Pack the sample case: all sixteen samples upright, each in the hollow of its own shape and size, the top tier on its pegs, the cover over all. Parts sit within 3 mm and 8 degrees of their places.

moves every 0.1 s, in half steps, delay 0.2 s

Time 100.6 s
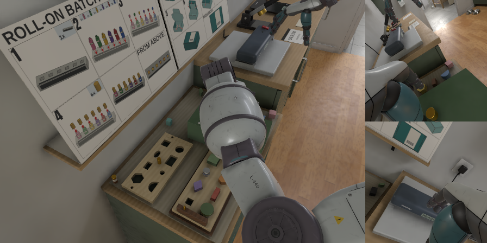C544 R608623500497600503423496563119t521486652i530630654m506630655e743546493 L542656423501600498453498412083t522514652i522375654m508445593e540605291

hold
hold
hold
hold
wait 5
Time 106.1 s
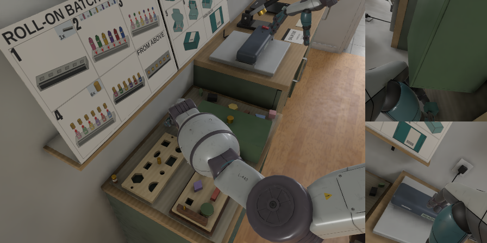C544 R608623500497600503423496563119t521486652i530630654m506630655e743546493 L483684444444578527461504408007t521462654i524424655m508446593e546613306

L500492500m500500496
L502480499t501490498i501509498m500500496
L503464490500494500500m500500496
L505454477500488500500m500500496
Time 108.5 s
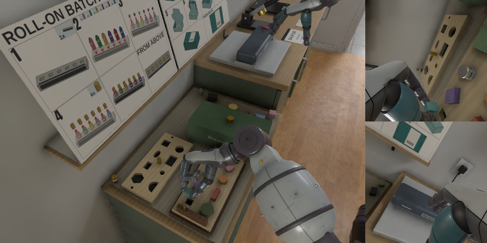C544 R608623500497600502423496563119t521486652i530630654m506630655e743546493 L502675356464580451584505447005t521461653i524425655m509445579e591642263

hold
hold
L501504502498500501500
L500508500500498503500
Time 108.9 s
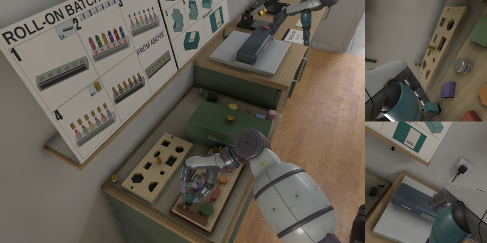C544 R607623500497600503423496563119t521486652i530630654m506630655e743546493 L503678354466579449586505449005t521461653i524425655m509445579e593643263

L500512500
L500512500501500502500t502491498m500499500
L500512500
L500514500
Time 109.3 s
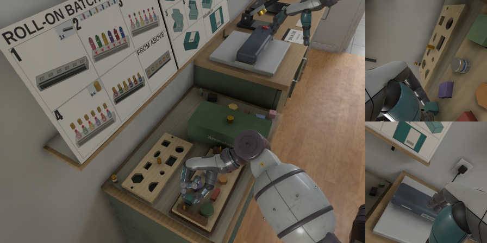C544 R608623500497600503423496563119t521486652i530630654m506630655e743546493 L503679354465579449587506450005t521461653i524425655m509445579e594643263

hold
hold
hold
L500502500t502496499i501505499
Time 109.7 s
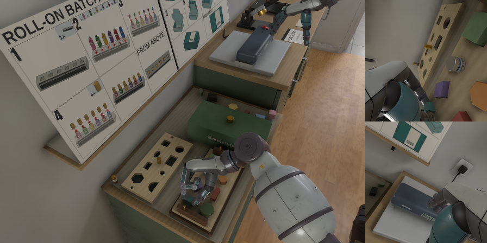C544 R608623500497600502423496563119t521486652i530630654m506630655e743546493 L503681354465579449586506450006t521461653i524425655m509444579e594644263

L500504500t500499500i500501500
Lt500501500i500499500
hold
Lt501502500i500500499
Lt501503500i500500499
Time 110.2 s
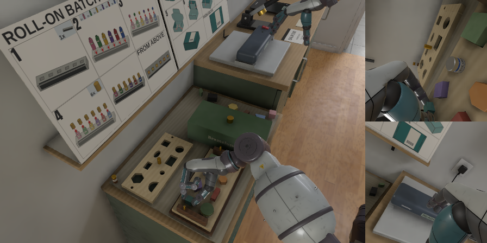C544 R608623500497600503423496563119t521486652i530630654m506630655e743546493 L503681355465579449586506450007t520461653i523423656m509444579e594644263

Lt501507500i499496499m500500501
Lt502508501i499494500m500499504
Lt502508501m500501508
L502500499t503508501m500501505
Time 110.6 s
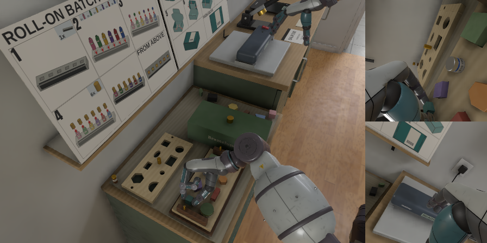C544 R608623500497600502423496563119t521486652i530630654m506630655e743546493 L503682354465579449586506450009t520462652i523422655m509444579e594644263

L502490499t504510501i500497500m500501508
L498478501t504510501
L487466509506500498500t502505500m500501505
L476458525513502494500t499500500m500500503
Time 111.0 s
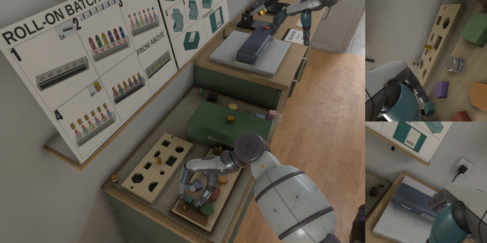C544 R608623500497600502423496563119t521486652i530630654m506630655e743546493 L503681354465579449586506450020t521471653i523416655m509445587e594644263

L460456543522502487500t498496500
L445458557532504480500t498494500e459492539
L436474565541504475500e459492542
L435492571545504473500
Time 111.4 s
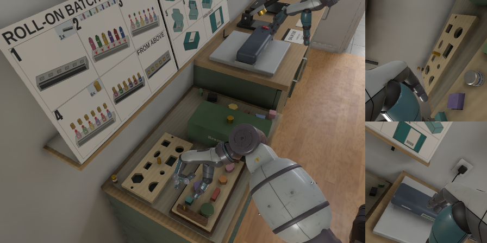C544 R608622500497600503423496563119t521486652i530630654m506630655e743546493 L499673359468584456586506449024t522474653i523414655m509446592e591643267

L438508576543504474500
L441512579538504478500
L445516578530504481500
L452518574524504485500
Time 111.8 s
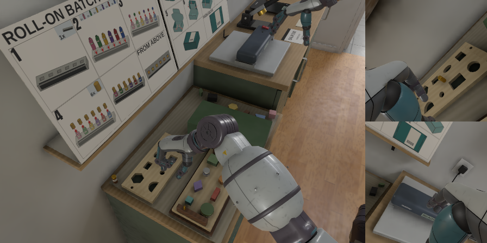C544 R607623500497600503423496563119t521486652i530630654m506630655e743546493 L487671375485597482586504449020t521470653i523414655m509446592e583642277

L463516556517502490500
L475516537513500494500
L488510518
hold
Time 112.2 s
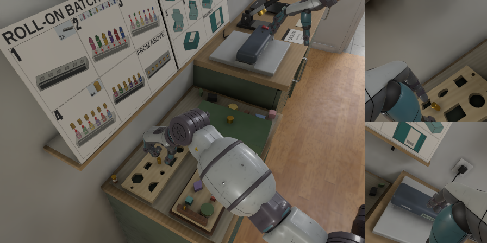C544 R607623500497600503423496563119t521486652i530630654m506630655e743546493 L478674391496600499585502447020t521470653i523414655m509446592e577640290

hold
hold
hold
hold
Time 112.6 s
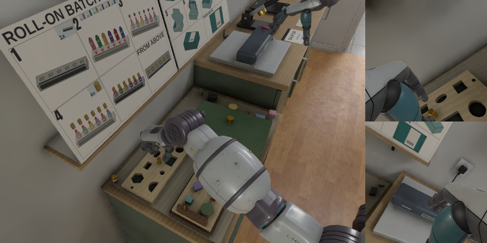C544 R608623500497600503423496563119t521486652i530630654m506630655e743546493 L476675393497600501585503448020t521470653i523414655m509446592e576640292

L500502500
L500502500
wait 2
L500512500501502502500t500498500i500503500
L500522500t500495500i500506500
L500528500t500495500
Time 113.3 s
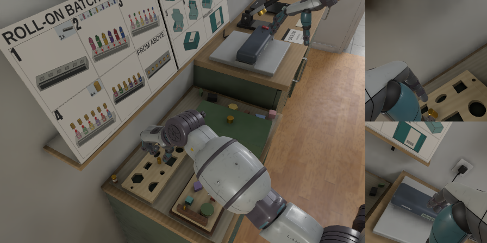C544 R608623500497600503423496563119t521486652i530630654m506630655e743546493 L476675393497600501585503448020t521470653i523414655m509446592e576640292

L498522501502500499500t500495500i501506500
L500518500t500495500i501506500
L500514500t500495500i501506500
L500506500t500495500i501506500
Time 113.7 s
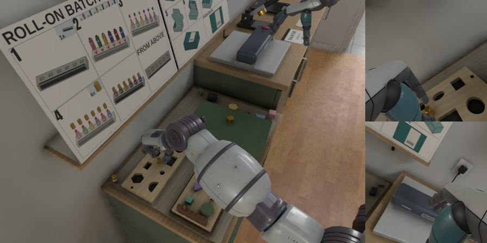C544 R607622500497600503423496563119t521486652i530630654m506630655e743546493 L476680393497600502585504447011t522465653i523420655m509445592e577640292

Lt500495500i501506500
Lt500495500i501506500
Lt500499499i500502499
Lt500493498i501508497m500500499
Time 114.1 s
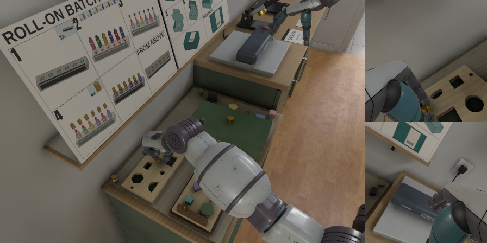C544 R608623500497600503423496563119t521486652i530630654m506630655e743546493 L476681393497600503585504447002t522459654i524427656m509445593e578641292

Lt501486495i502515494m500501496
Lt502482494i503519493
L500490500m500500496
L502480499m500500496
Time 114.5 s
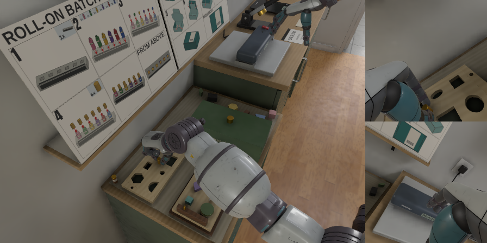C544 R607623500497600502423496563119t521486652i530630654m506630655e743546493 L476682393497600502585504447000t522458653i524428655m509446591e578641292

L508464494m500500496
L521452485500500503500m500500496
L538440471
L554436459500500503500m500500496
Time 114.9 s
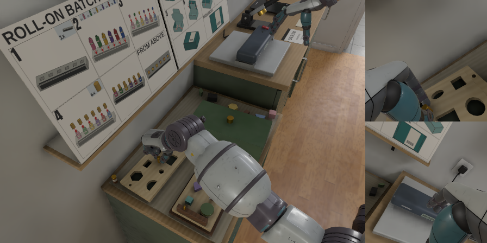C544 R607623500497600503423496563119t521486652i530630654m506630655e743546493 L477678393497600503585504447000t521457653i524429655m509446586e578640291

L564436452501500504500
L572444449499500506500m500500497
L577452445m500499498
L579460446498500501500
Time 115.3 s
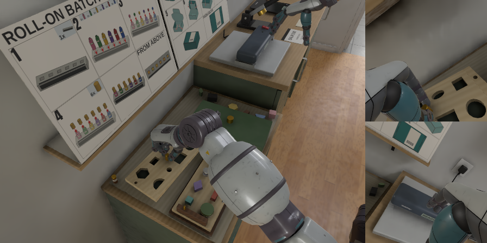C544 R607623500497600502423496563119t521486652i530630654m506630655e743546493 L486666385494600503585507447000t521457653i524429655m509446581e582642281

L584472450
L590486453
L588502462498500494500e549504448
L580512475499500491500
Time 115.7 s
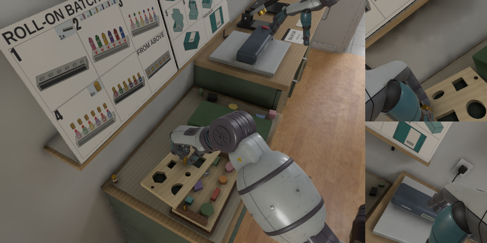C544 R607623500496600502423496563119t521486652i530630654m506630655e743546493 L502658375491600503584509447000t521457653i524429655m509445579e592644268

L559520490499500491500
L536522499499500491500
L515516504
L504506502
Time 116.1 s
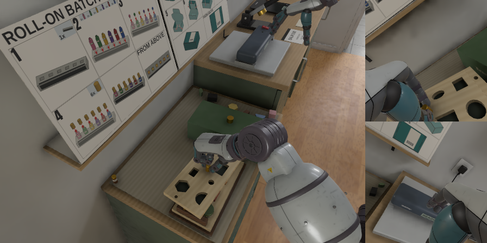C544 R608622500496600502423496563119t521486652i530630654m506630655e743546493 L518660369495600503585506447000t521457653i524429655m509445579e602645259

hold
hold
hold
hold
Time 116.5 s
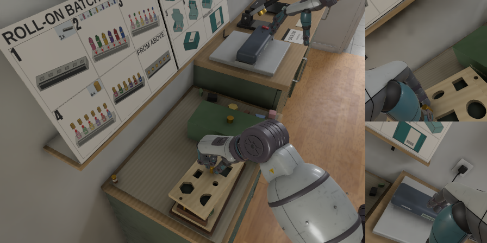C544 R607623500497600503423496563119t521486652i530630654m506630655e743546493 L520662369498600502585503447000t521457653i524429655m509445579e602646260

L500504500501488502500
L503510500502478503500
L504514502501482502500
L501508502
L500504500
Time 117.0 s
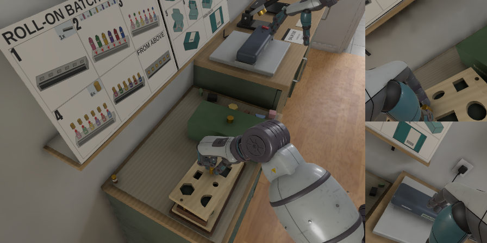C544 R607623500497600503423496563119t521486652i530630654m506630655e743546493 L520663369497600503588504454000t520457653i524429655m509445579e605647262

Lt505483495i503517494m500499499
hold
hold
hold
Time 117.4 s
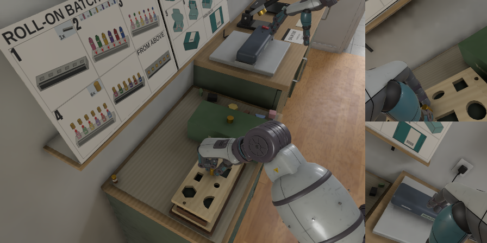C544 R607623500497600503423496563119t521486652i530630654m506630655e743546493 L521665369496600503590504456000t521457653i525429655m509445579e607648263

hold
hold
L500496500
hold
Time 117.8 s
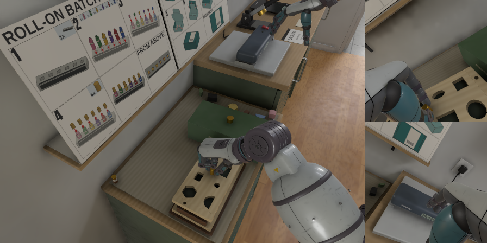C544 R608623500497600502423496563119t521486652i530630654m506630655e743546493 L521664369496600503590505456000t522457653i525429655m509444579e607648263

hold
hold
L498502501
L498506501501500502500
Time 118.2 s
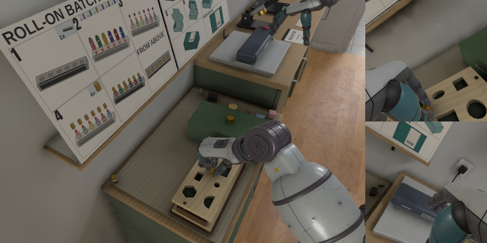C544 R607623500497600503423496563119t521486652i530630654m506630655e743546493 L521664369496600503590505456000t522457653i525429655m509444579e607648263

L500512500
L502514499
L500514500
L500514500
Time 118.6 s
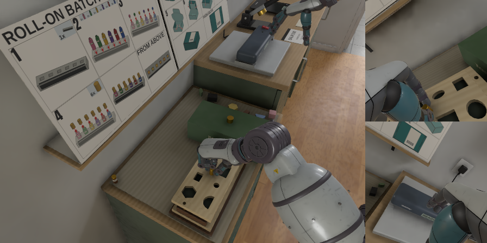C544 R607623500497600502423496563119t521486652i530630654m506630655e743546493 L520666369496600503590505456000t522457653i525429655m509444579e608648263

L500514500
L500512497
hold
L500500500
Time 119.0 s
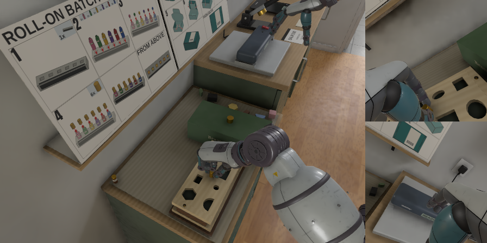C544 R607623500497600503423496563119t521486652i530630654m506630655e743546493 L520669369496600503590505456000t522457653i525429655m509444579e609649262

hold
hold
L500502500t503487496i501513495
Lt501496499i500504499
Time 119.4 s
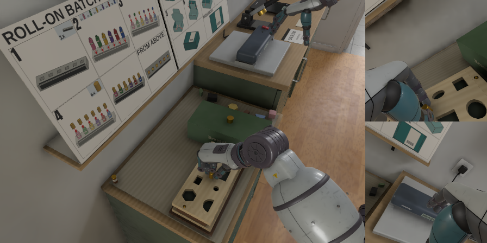C544 R607623500497600503423496563119t521486652i530630654m506630655e743546493 L520670369496600503590505456000t522457653i525429655m509444579e609649262

L502502499t500501500i500499500
hold
Lt500501500
Lt500501500i500500499
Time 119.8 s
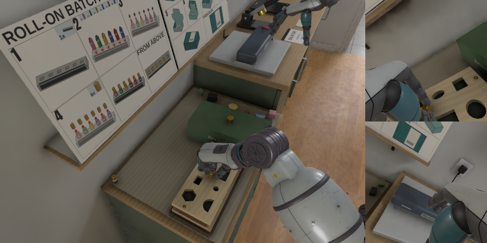C544 R608623500497600503423496563119t521486652i530630654m506630655e743546493 L521670369496600503590505456002t521458653i525427655m509444579e610649262

Lt500503500i500498500
Lt500505500i499494500m500501504
Li499494500m500502509
Lt500501500i499497500m500502509
L498498501t501500500m500500507
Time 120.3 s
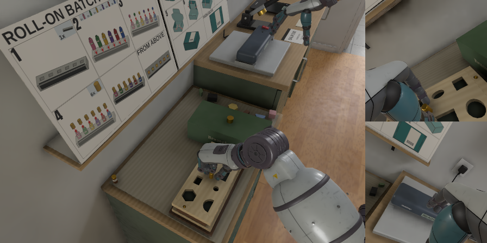C544 R607623500497600502423496563119t521486652i530630654m506630655e743546493 L521670369496600503590505456008t521462653i524423655m509445581e610649262

L498488501t500503500i499497500m500500506
L502478503t500507500i499493499m500500503
L513472515t500510500i498490499m500500503
L526476530500498500500t500511500i498489500
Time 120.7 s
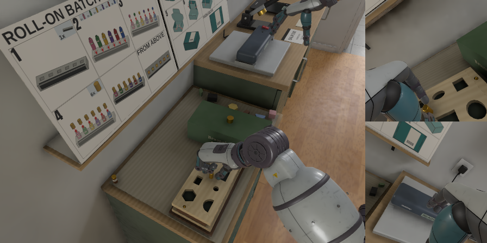C544 R607623500497600503423496563119t521486652i530630654m506630655e743546493 L520669369495600503590506456011t521464653i523419655m509446591e609649262

L544478555502498499500
L558482571502498499500
L568484582500496497500i500499500e518520566
L572486584500496497500
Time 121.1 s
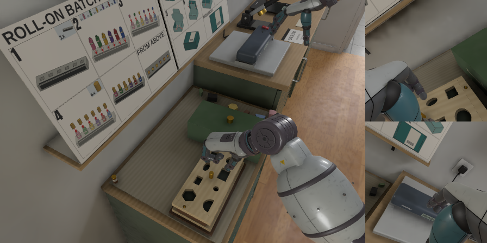C544 R607623500497600503423496563119t521486652i530630654m506630655e743546493 L527664377496600504590506457028t521475653i522408655m509446593e610650268

L570484585503498498500
L569486583503498498500e520514569
L569484583503498498500e489504554
L569482586503498498500e462494544
